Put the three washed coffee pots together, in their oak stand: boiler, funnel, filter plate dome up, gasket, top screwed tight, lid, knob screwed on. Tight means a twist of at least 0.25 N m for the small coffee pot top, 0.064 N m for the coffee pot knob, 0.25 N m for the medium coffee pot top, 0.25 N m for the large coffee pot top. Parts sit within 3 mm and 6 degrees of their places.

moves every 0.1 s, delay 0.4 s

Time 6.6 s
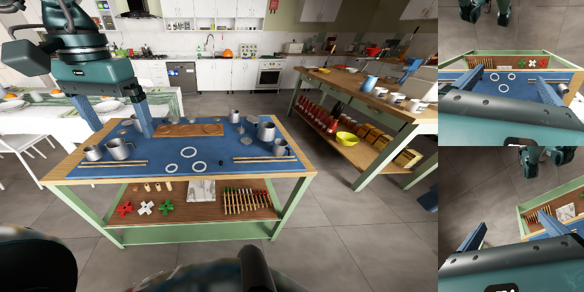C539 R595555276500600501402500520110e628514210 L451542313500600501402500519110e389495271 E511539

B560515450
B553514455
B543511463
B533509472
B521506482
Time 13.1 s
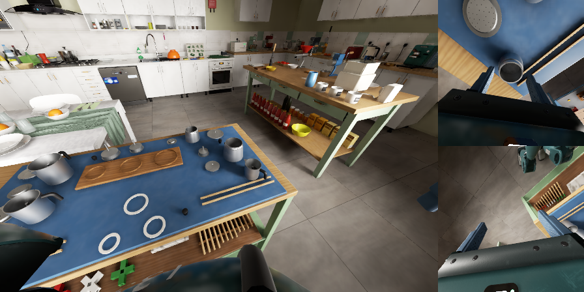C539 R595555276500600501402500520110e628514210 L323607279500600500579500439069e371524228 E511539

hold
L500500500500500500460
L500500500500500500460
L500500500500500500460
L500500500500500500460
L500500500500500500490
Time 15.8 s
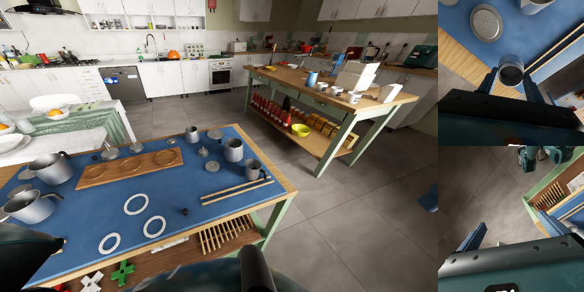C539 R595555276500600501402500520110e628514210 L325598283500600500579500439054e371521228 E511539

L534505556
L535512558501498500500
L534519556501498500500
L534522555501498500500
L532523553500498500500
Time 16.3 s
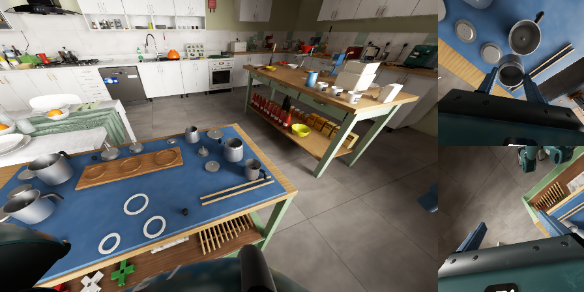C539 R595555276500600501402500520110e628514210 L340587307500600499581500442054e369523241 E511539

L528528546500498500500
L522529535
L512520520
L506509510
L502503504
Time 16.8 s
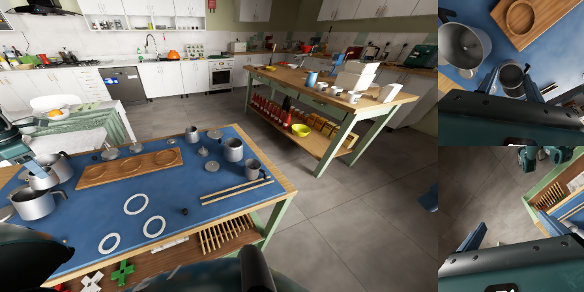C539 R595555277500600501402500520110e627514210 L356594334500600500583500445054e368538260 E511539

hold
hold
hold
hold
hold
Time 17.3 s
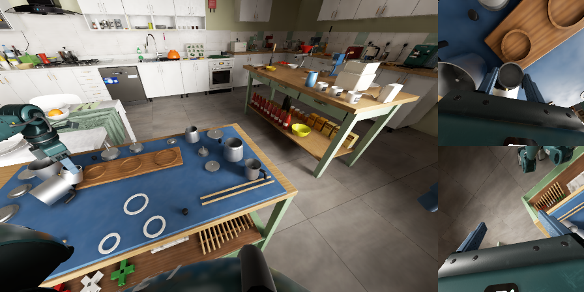C539 R595554276500600501402500520110e628514210 L363603344500600500584500446053e371548269 E511539

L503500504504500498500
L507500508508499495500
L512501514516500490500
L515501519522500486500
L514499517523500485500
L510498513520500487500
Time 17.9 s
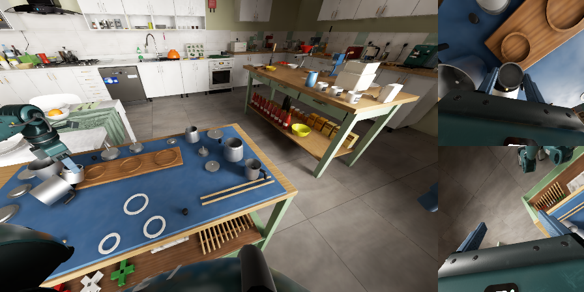C539 R595554276500600501402500520110e628514209 L364603345502600504584500446053e371548269 E511539

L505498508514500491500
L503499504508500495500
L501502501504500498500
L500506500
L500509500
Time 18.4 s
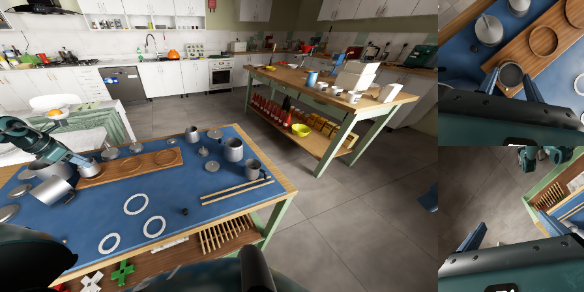C539 R595554276500600501402500520110e628514210 L370603353524589538584500446053e368539260 E511539

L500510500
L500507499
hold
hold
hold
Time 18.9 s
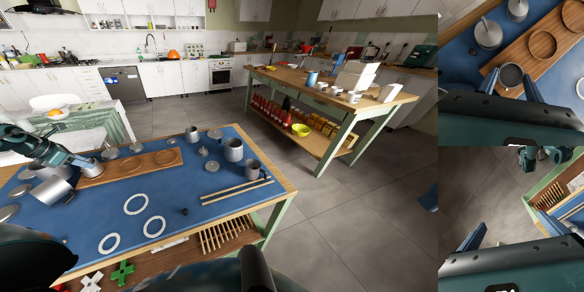C539 R595554276500600501402500520110e628514209 L371606354527587542584500446053e368538259 E511539

L500501500500500500513
hold
hold
hold
L500498500
L501493500
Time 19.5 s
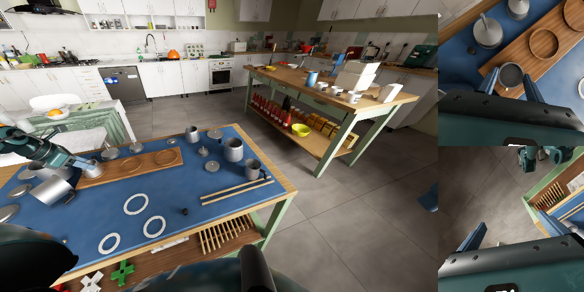C539 R595554276500600501402500520110e628514210 L371607354527587542584501446063e368538259 E511539

L501486501
L505481502499500500500
L512480504498500501500
L525487508497500502500
L538495513496501503460
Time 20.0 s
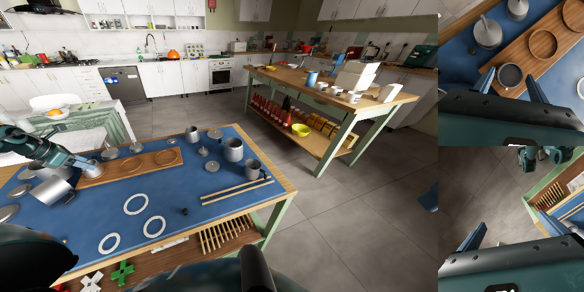C539 R595554276500600501402500520110e628514210 L371604354527587542584501446066e368537259 E511539

L550501516495501504500
L557502519494501505500e509535532
L559502520493500505500e515536538
L560502520493500504500
L561503519493501504500
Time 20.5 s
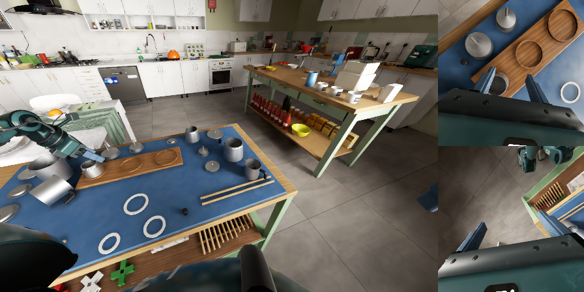C539 R595554276500600501402500520110e628514210 L387599358523590536584501445056e369543264 E511539

L559503519494501505500
L560503519494501505500
L560504519493501505500
L560504519493501505500
L560503519494501504500
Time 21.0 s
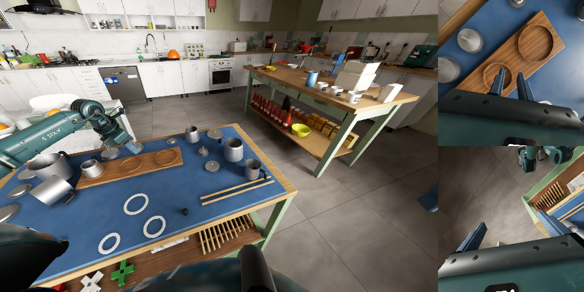C539 R595554276500600501402500520110e628513210 L415600368517595526583500444026e378557281 E511539

L559503519494501504500
L559503518494501505500
L559502518494501505500
L558502518494500504500
L548502516495500503500
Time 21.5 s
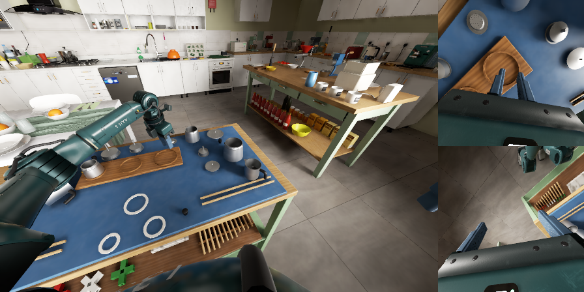C539 R595554276500600501402500520110e628513210 L450602379508599512582500443026e408564309 E511539

L538502513496501503500
L523501508
L513500504499500501500
hold
hold
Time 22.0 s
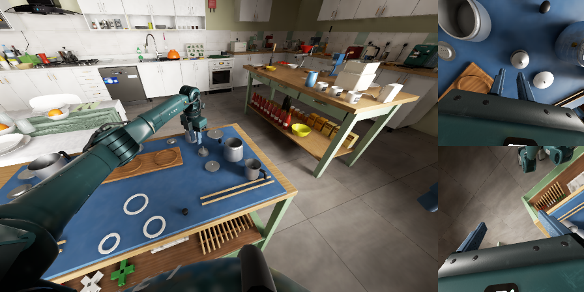C539 R595554276500600501402500520110e628513209 L476603386501600501581500442026e436558320 E511539

hold
hold
hold
hold
L501507498
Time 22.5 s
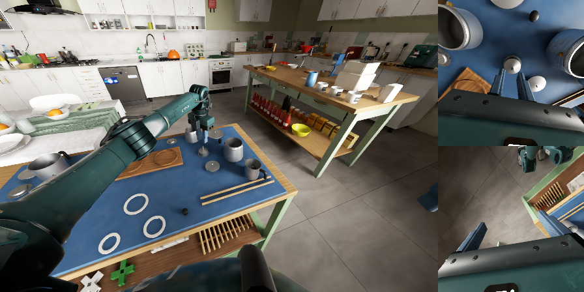C539 R595554276500600501402500520110e628514210 L481603388500600500581500442026e448554321 E511539

L502514496
L501519496
L500519497
L500516498
L500511500
hold
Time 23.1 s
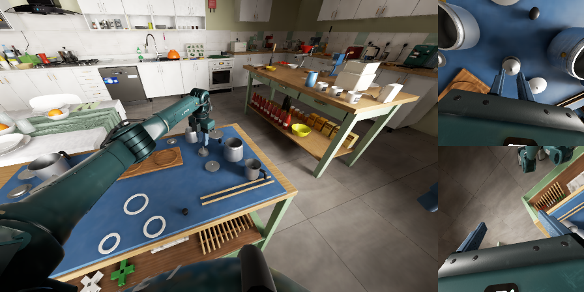C539 R595554276500600501402500520110e628514210 L482607387500600500581500442026e447556320 E511539

hold
hold
L500500500500500499474
hold
hold
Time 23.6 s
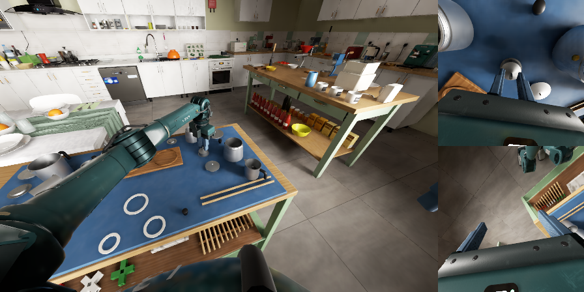C539 R595554276500600501402500520110e628514210 L481613386500600500581500442026e447559320 E511539

hold
hold
hold
hold
hold
L500493500
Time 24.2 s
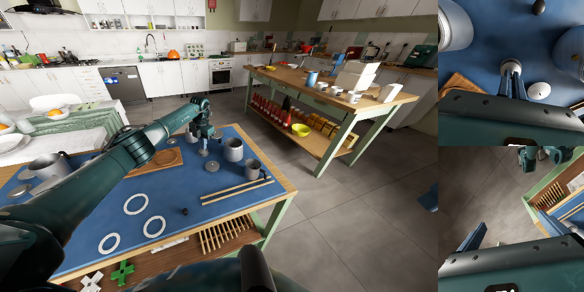C539 R595554276500600501402500520110e628514210 L481613386501600500581499442006e447559320 E511539

L501485500
L501473498500500499500
R499500500500500501460 L503466493499500496500
R494499503501502504460 L509462481498500488500
R486498507501505508460 L515464468496500480500
R472496515502509517500 L519462458494500473500
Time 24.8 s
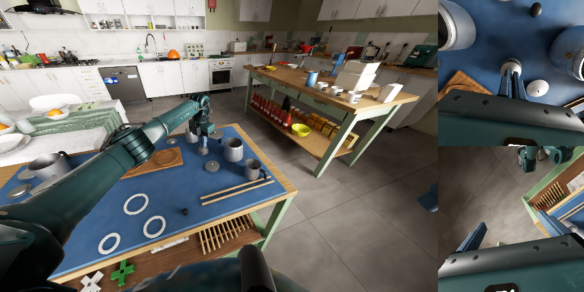C539 R595554276500600501402500520110e628514209 L482609386501600500581499442006e446558320 E511539

R459493521502513525500 L521459453493500469500e463526486
R449491526501517532500 L522457450492500468500
R443488530499518537500 L522456449492500467500
R440486532497518540500 L522455450493501467500
R440485532495517541500 L521454450493501467500
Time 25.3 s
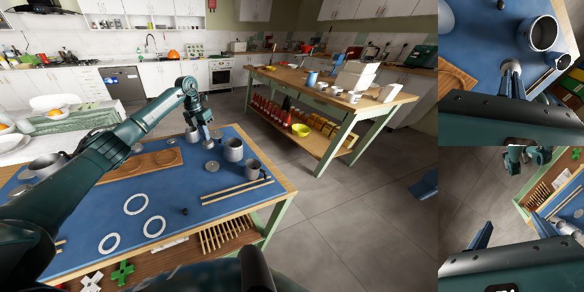C539 R587553281483598504406482529077e628513211 L489589372532595495576471442006e431560318 E511539

R442484530492515540500 L521453451493500467500
R444482530490513541500 L520452451492500467500e497534478
R447482530490510540500 L518453453493501468500e504535479
R451483528490508539500 L517455455493501469500e508534479
R460486524490505533500 L514461462494500474500e511529481
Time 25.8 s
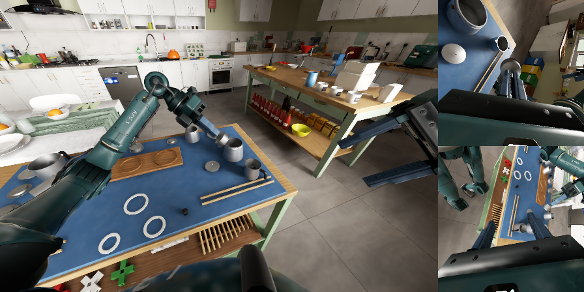C539 R557547297427567514450434555069e628512220 L499565345579560485546428448006e417575309 E511539

R469488519492503526500 L510467469495500478500
R480492512495502517500 L507478479497500485500
R489495506498501510500 L504488489498500492500
R495497503499500505500 L502495495499500496500
R498499501500500502500
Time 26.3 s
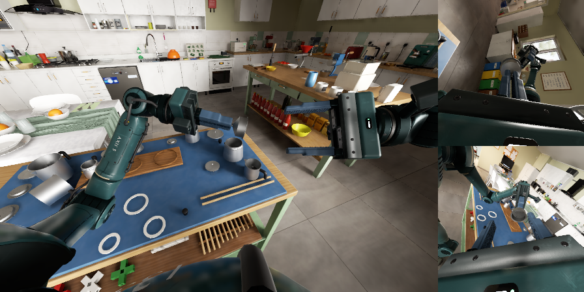C539 R531539312403513519505431572069e628518239 L508542322598512481502410457006e418591298 E511539

L500500500
hold
hold
hold
R492502502
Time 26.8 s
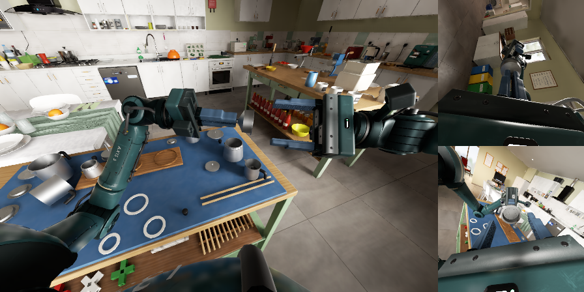C539 R527538314402500519515435574069e628523246 L509538318598500481492409460006e421596295 E511539

R485503504
R481503505
R481502505
R484501504500501500500
R489501503
R494500501
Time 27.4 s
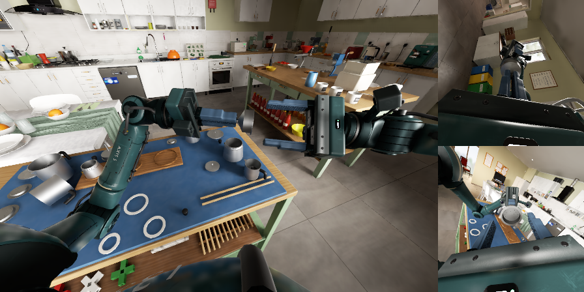C539 R523538315402500519515435574069e627523249 L509538318598500481492409460006e421596295 E511539

hold
hold
R500500500500500500460
R500500500500500500460
R500500500500500500460
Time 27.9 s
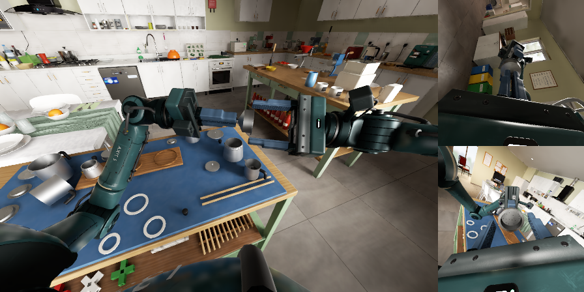C539 R516539317402500520515435574069e624523255 L509538318598500481492409460006e421596295 E511539

R500500500500500500460
R500500500500500500490
R500500500500500500490
R500500500500500500490
hold
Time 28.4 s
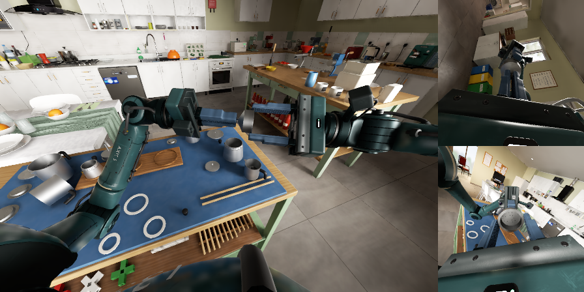C539 R516539317402500520515435574052e624523255 L509538318598500481492409460006e421596295 E511539

hold
hold
hold
L500500500500500500518
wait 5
L497500501
L493500501
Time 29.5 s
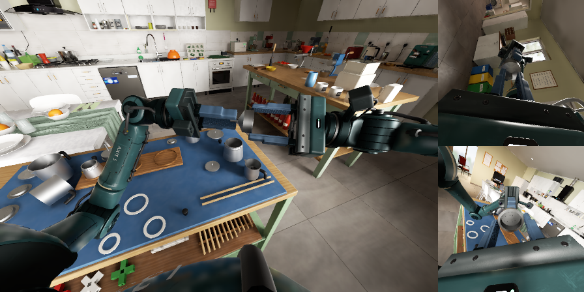C539 R516539317402500520515435574052e624523255 L509538318598500481492409460024e421596295 E511539

L487500502
L481500503
L481500504
L487500503
L494500501
hold
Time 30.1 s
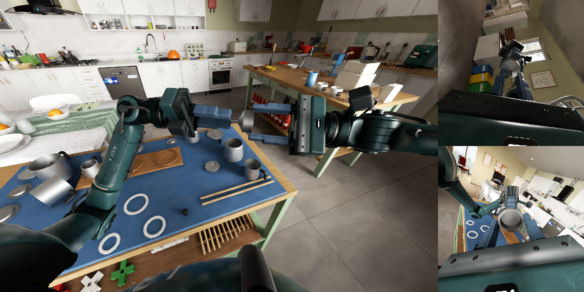C539 R516539317402500520515435574052e624523255 L505538318598500481492409460024e419596294 E511539

L500500500
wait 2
Le492495501
Le476485501
Le465476500
Le464471499
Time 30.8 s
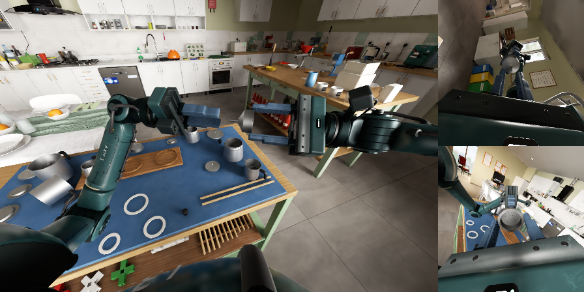C539 R516539317402500520515435574052e624523255 L500538319598500481492409460024e416596293 E511539

Le467470498
Le470469498
Le474469499
Le478470499
Le482470499
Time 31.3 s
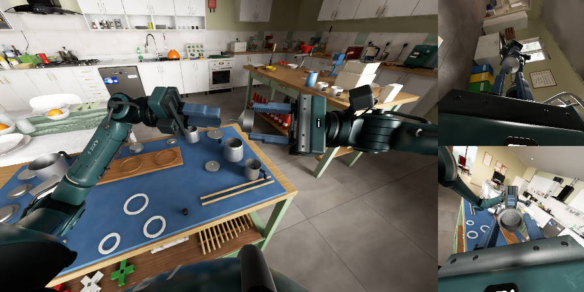C539 R516539317402500520515435574052e624523255 L500538319598500481492409460024e400584293 E511539

Le484471498
Le486473498
L499501500e490475499
Le494485499
hold
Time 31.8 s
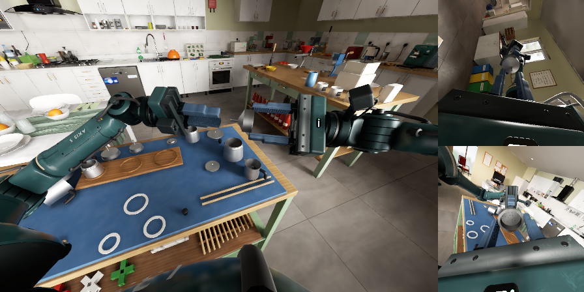C539 R516539317402500520515435574052e624523255 L500538320598500481492409460024e389568292 E511539

hold
hold
B499500505
B499502514
B500504526
R499500500 B500505537
